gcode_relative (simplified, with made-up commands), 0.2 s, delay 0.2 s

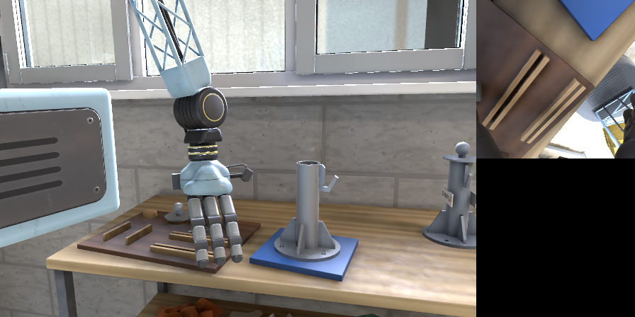R 573 158 30, -7 -10 -99, -63 -76 12, 152, tips 0 -120 155, 30 119 160, 0 118 160, -30 118 160. Camera 28 -321 340, 79 58 -18, 59 -81 -2

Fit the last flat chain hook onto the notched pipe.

G91 G1 X10.7 Y-2.3 Z-0.3
